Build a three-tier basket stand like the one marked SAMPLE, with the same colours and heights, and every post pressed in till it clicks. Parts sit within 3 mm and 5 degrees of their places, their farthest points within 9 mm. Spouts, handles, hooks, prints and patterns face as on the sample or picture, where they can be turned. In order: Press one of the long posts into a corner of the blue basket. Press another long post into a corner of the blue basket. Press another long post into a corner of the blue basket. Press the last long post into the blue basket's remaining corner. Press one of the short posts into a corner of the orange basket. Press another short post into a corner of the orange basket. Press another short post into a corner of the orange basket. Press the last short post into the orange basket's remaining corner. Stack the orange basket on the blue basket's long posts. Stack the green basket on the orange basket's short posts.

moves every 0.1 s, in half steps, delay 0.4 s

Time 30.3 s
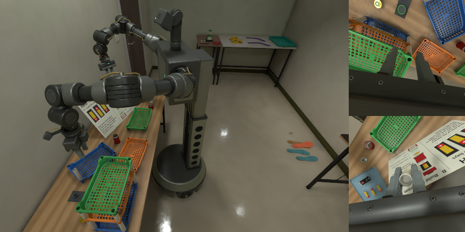C540 R387655531526594478435500424018e404576601 L405656362500600499485501599036e462572362

B500500578
B500500579
B500500580
B500500583
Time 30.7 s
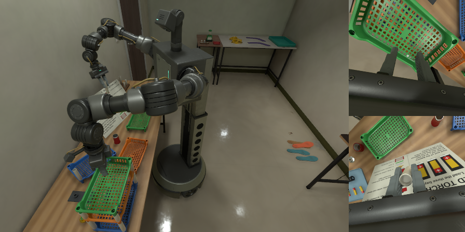C540 R383655503530594484453500412018e385576576 L437656341501600500465501594036e491572354

B500500581
B500500581
B500500580
B500500578
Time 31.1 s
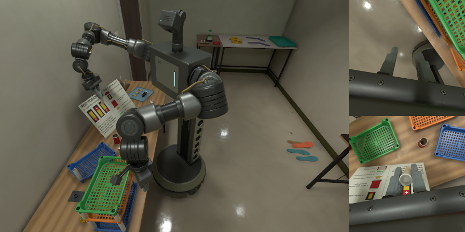C540 R387655470533594492477500403018e371576542 L479656327501600500443501582036e528572352

B500500574
B500500571
B500500566
B500500561
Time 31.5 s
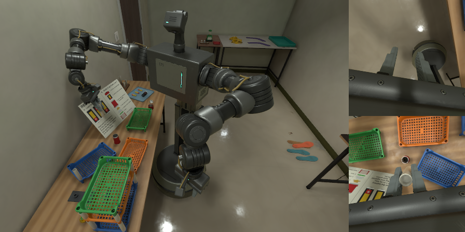C540 R398655439534594500501500400018e365576505 L522656323501600500424501565036e564572360

B500500555
L497498501 B500500549
B500500542
R497500503 B500500536
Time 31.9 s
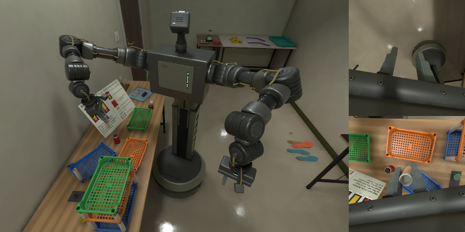C540 R414655416533594508522500402018e368576472 L560656328501600500412500548036e594572374

L498500499 B500500528
B500500521
B500500513
R497500501500502500500 L496498499 B500500506
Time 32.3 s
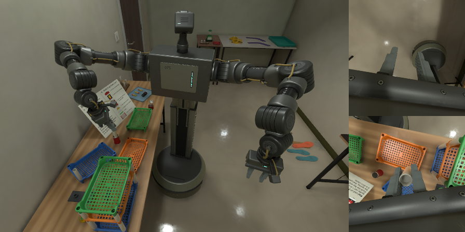C540 R427655402532594512536500407018e374576449 L584656337500600500406500535036e612572387

hold
hold
L499500502
hold
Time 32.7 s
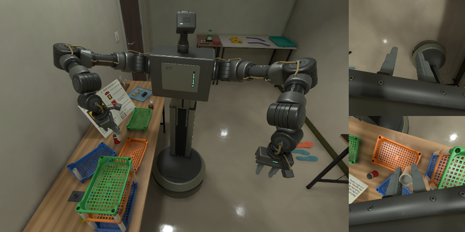C540 R433655398531594514541500409018e377576440 L593656340500600500404500529036e619573394

hold
hold
hold
R491504501500494500500
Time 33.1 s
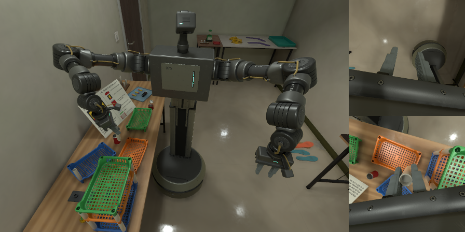C540 R432655398531594514541500409018e377576440 L592655340501600500404501529036e619572394

R485508501500488500500
R473514500500480500500
R462520501500472500500
R452524499500466500500
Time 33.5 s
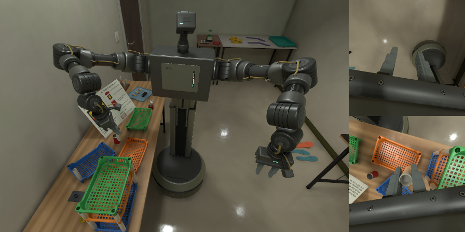C540 R432655398531594514541500409018e377576440 L593656340501600500404501529036e619572394

R448526500500462500500
R448526500499462502500
R448526500499462502500
R448526500500462500500
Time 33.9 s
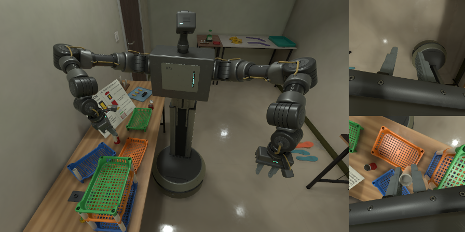C540 R426658398529594519555500417018e378576439 L593656340501600500404501529036e619572394

R448526500500460500500
R448526500499460502500
R446526499499460502500e518496483
R446526499500462500500e518498483
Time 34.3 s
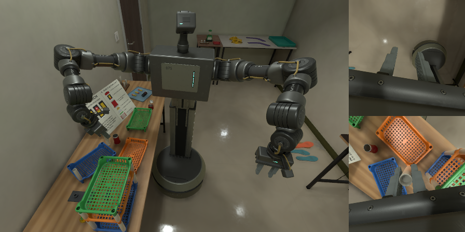C540 R415664398523594526576500435018e380577436 L593656340501600500404501529036e619572394

R448526498500462500500e516500484
R448526500499462502500
R446528499499460502500
R446528498500462500500
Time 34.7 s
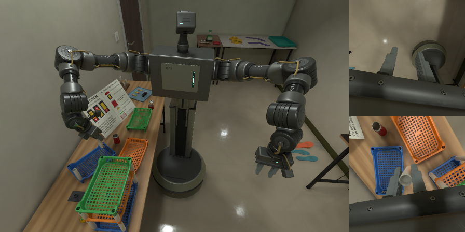C540 R404669398514594532591500459018e383577433 L593656340501600500404501529036e619572394

R446526498500462500500
R446526498498462499500e497520495
R448526498498462499500e495524494
R448526498500462500500e497522495
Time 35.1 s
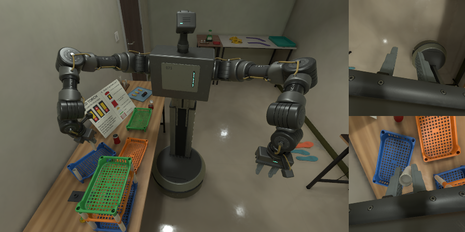C540 R393675398505594534599500485018e386578429 L593656340501600500404501529036e619572394

R446526498499462502500e497520495
R446526498499462502500e494522498
R446526498500462500500e491522501
R447526496500460500500e488524505
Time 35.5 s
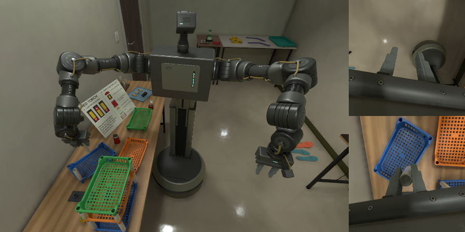C540 R381681397496594534599499512018e386582427 L593656340501600500404501529036e619573394

R447526496500460500500e488524505
R447526496499462502500e487522507
R449526496499462502500e484524510
R449526496500462500500
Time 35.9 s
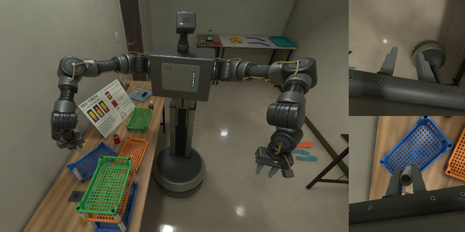C540 R370686397487594532592499539018e386586426 L593655340501600500404501529036e619573394

R447526496500462500500
R447526496498462499500
R449526494498462499500e477528518
R451526497500462500500e477532518
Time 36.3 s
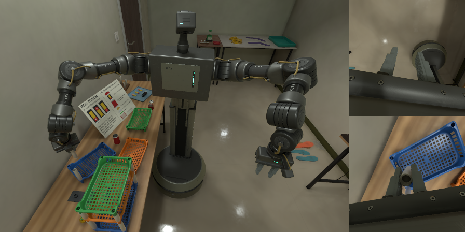C540 R359692396478594527577500563018e383591427 L593656340501600500404501529036e619572394

R455522496500466500500e479528519
R466516495499474502500e485520514
R480510498499484502500e488514513
R490504499e494506506
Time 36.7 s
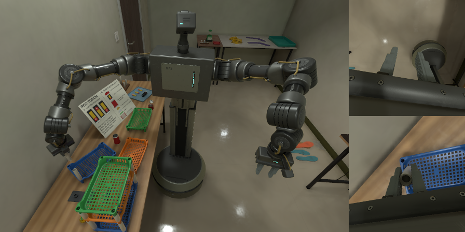C540 R348697395472594520558500582018e380596430 L593656340501600500404501529036e619573394

R496502501500498500500
hold
hold
R502512501
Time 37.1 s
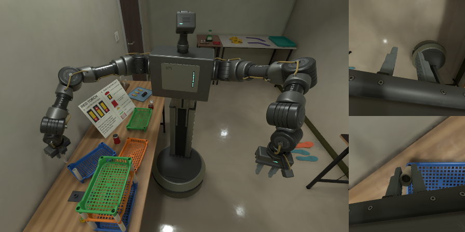C540 R342700394469594515543500590018e377601433 L592655340501600500404501529036e619572394

R500526500e498528499
R500538500498500499500e497542503 Le498500499
R498544499e497544501
R500536500e499534502
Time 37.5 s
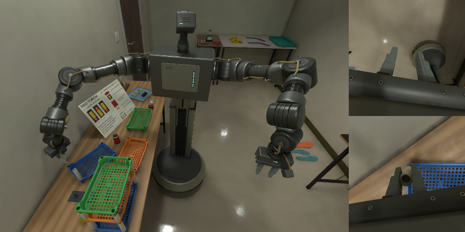C540 R342701394469594515543500590018e376601433 L593656340501600500404501529036e619572394

R500526500e500528500
R500518500e500522500
R500516500e501520498
R500518500
